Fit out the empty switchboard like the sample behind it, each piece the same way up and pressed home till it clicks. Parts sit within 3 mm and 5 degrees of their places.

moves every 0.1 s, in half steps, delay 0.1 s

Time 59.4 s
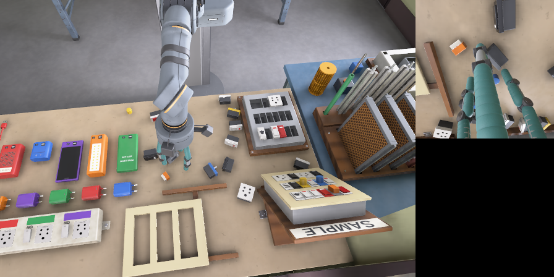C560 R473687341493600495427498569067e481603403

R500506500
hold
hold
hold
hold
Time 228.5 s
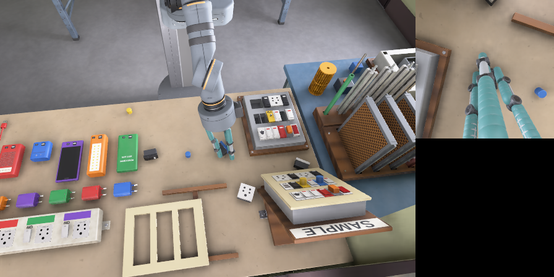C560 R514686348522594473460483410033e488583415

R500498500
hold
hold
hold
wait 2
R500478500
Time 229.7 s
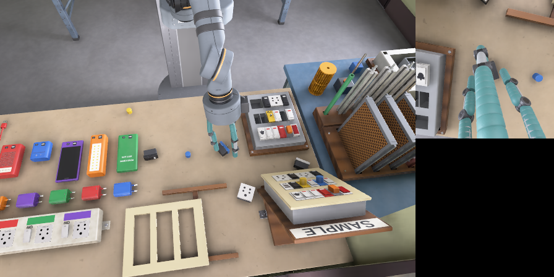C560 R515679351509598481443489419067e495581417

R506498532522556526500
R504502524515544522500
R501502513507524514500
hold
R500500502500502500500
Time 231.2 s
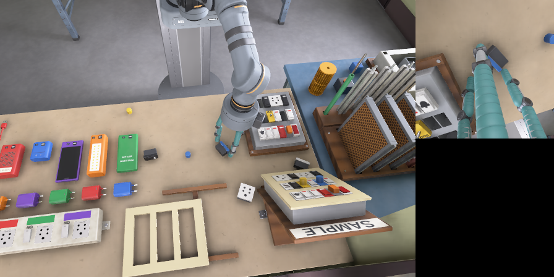C560 R516687356490599493420488441060e507591413

hold
hold
hold
hold
hold
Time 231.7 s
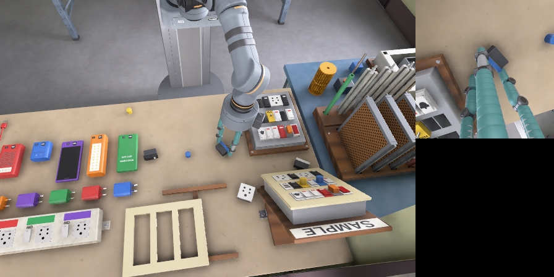C560 R516688356490599493420488441052e507591413

hold
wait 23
R500486500
R504470501501500496500
R520462511502506482500
R540460522507512465500
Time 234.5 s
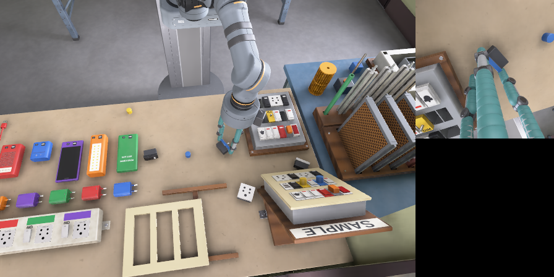C560 R518683357495600493419492442052e505587414

R562458534512518445500
R576456542517522432500
R584450544521522425500
R586446544526522422500
R584450544529520423500
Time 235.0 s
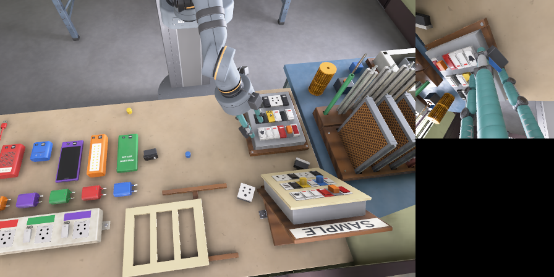C560 R538670368552585503422549462052e491580417

R584456542531518425500
R584470544535516426500
R579486540534512428500
R564504532529508439500
R546518524524506454500
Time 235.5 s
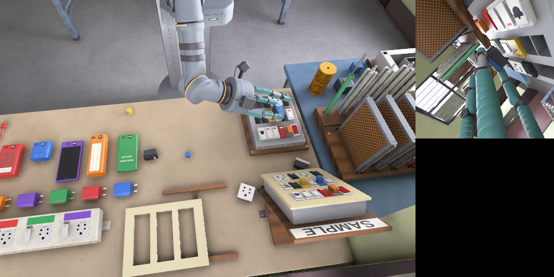C560 R559664379593534512467594491052e486593407

R526524513515502475500
R507524504
R500516502
hold
hold
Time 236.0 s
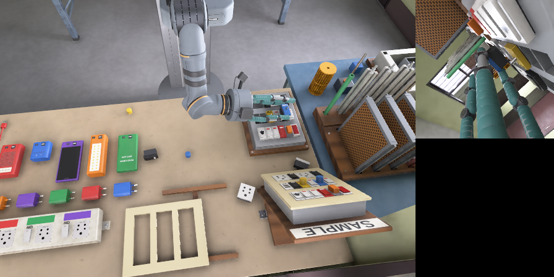C560 R562669380597523513477597497052e487603403

hold
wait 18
R500502500500502500500
R498504500498502500500
R498508500
R499510498
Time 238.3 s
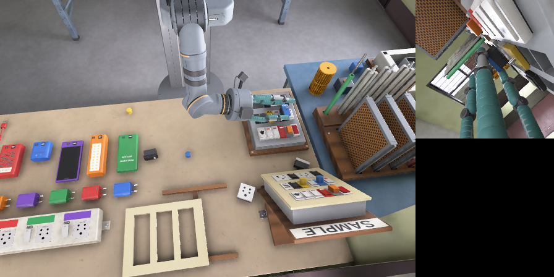C560 R562670380597523512477597497052e487603402

R500510500
R500510500
R500510500
R502510499
R502510499
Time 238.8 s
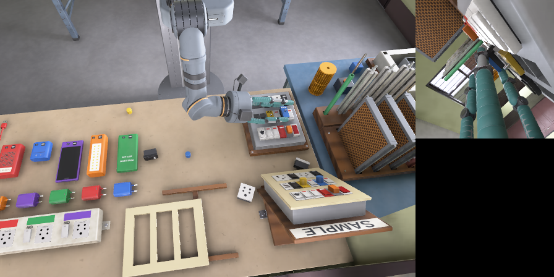C560 R562673380597523512477597497052e487605402

R500510500
R500510500
R500506500
hold
hold
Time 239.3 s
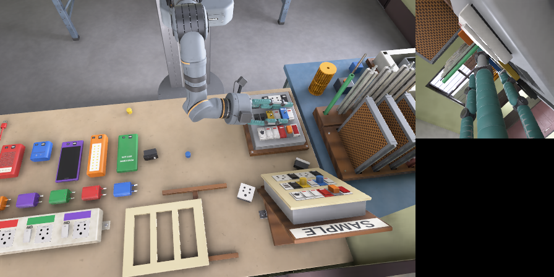C560 R562675380597523512477597497052e487607401

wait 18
R500502500500500500510
R500502500500500500507
hold
hold
hold
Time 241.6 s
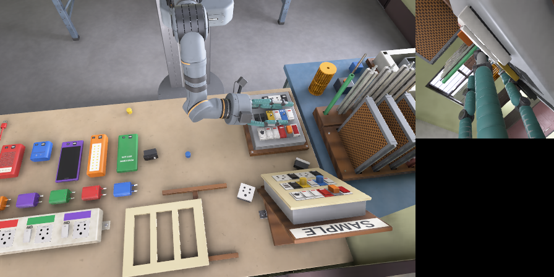C560 R562675380597523512477597497059e487607401

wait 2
R500484500
R494468499501500502491
R469474490504502516500
R441490481509506529500
R408498471514510545500
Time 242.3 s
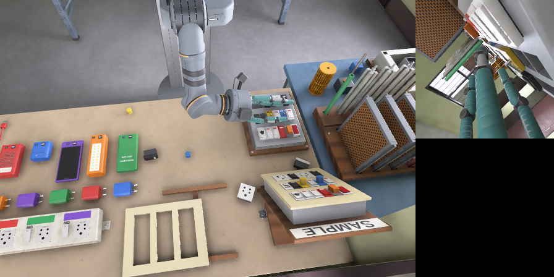C560 R558670379595530511470595499050e484598404

R385500463517514556500
R376504461516518562500
R374508460515520564500
R372510458513524563500
R370510458509526562500
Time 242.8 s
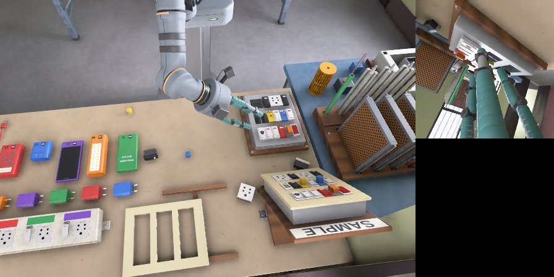C560 R526671370568573506428566521050e476582414

R370510459507526562500
R370510459505528561500
R372512460502530560500
R372512460497532561500
R370512459495532563500
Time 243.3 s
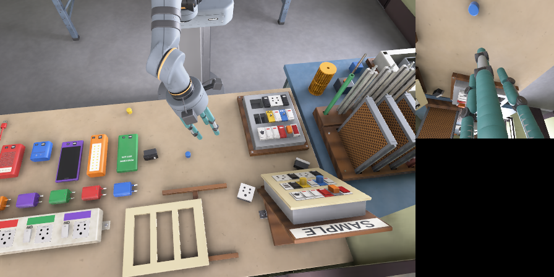C560 R491673359520598498413519546050e477580416

R370514459493532562500
R370514459489532559500
R374512460486530558500
R395512468486524550500
R424512475486518538500
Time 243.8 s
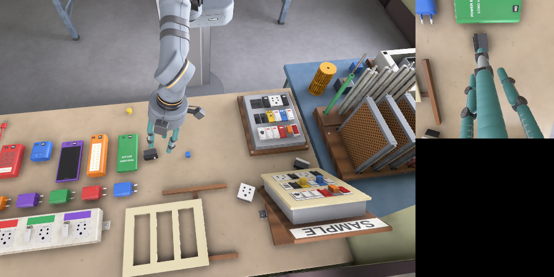C560 R456676349467594491431482570050e482588410

R458508486493510521500
hold
hold
R501502502
R501504502
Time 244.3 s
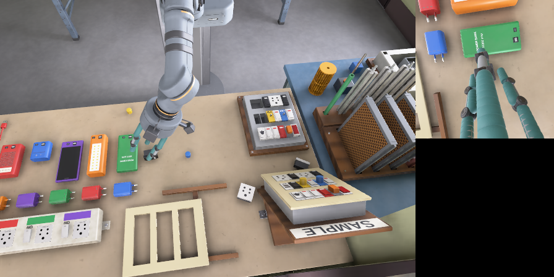C560 R448677346455589490438477575050e483590409

R501516502500498502500
R504528501
R504536499
R502534499
R500524500
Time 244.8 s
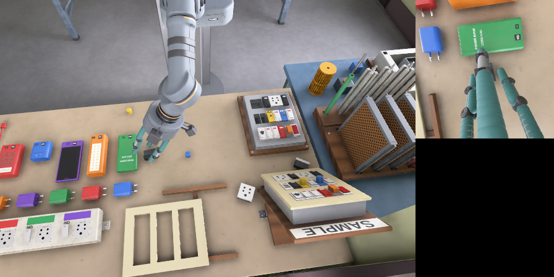C560 R449684347454588490438476575050e484593407

R500510500500498500477
R500504502
R500504500500500500500
hold
hold
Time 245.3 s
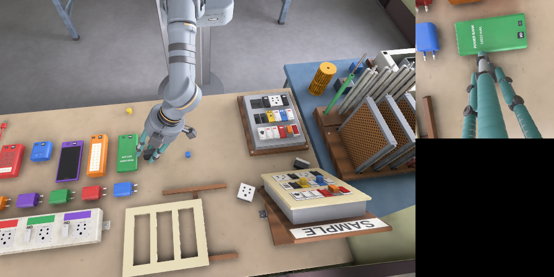C560 R449686347454588489437476574037e484594407

hold
R500480500
R502462500500498500500
R513466514500488500500
R528486530500474500500
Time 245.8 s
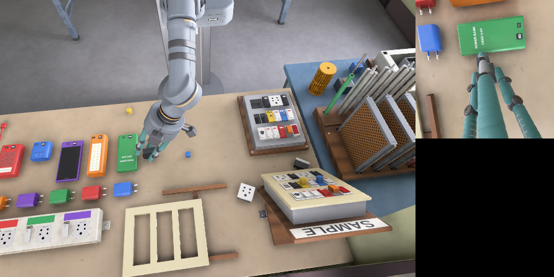C560 R449681347454588488436476573036e484589410

R543500544500458500500
R551506552500450500500e528440561
R545512550500456502500
R538518538500468502500
R520522519502484500500
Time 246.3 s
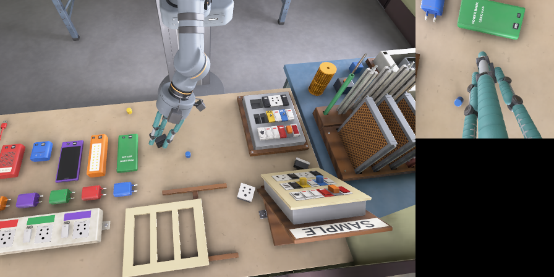C560 R461682359461587470413476544036e491576423

R504520507
R500514502
R500508500
R500504500498500500500
hold
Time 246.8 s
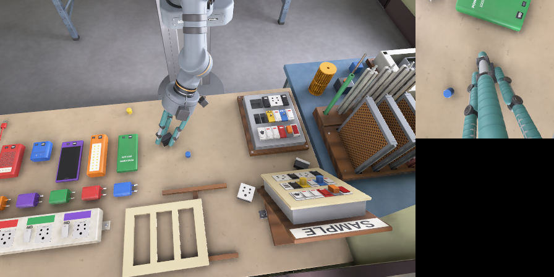C560 R463686360462588470412476540036e491577422

hold
R500500500500500500512
R500498500
hold
hold
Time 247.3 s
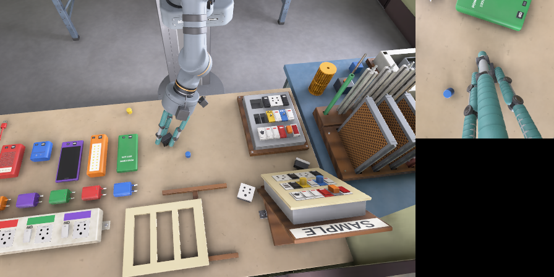C560 R463686360463587469412477540044e491577422

hold
hold
hold
R500478500
R500460498502502499518
R503466497507516487500
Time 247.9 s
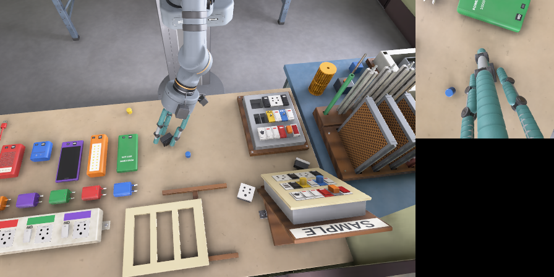C560 R463681360463588470412477541048e490575424

R508486492515532475500
R516496487523546466500
R524498485529556460500
R526498486530554462500
R521500489526544471500
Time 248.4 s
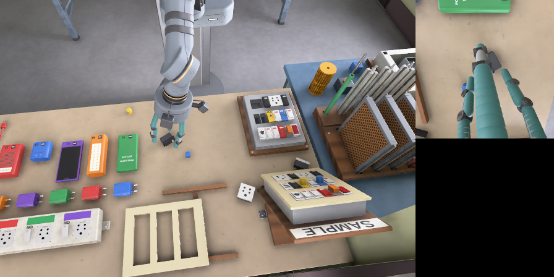C560 R467678357484599501431488571066e480585412

R514502493517528482500
R507502498506512491500
R500502500500504498500
hold
hold
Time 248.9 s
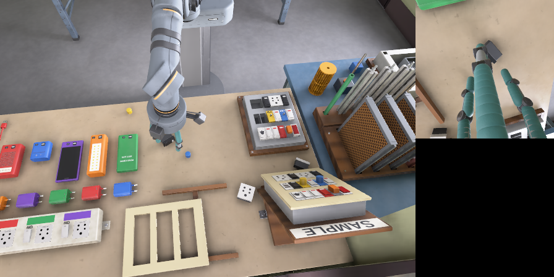C560 R468679356492599510440488579066e477593407

R498510500
R496524499500502500500
R496534499500504500500
R498538500
R500528500
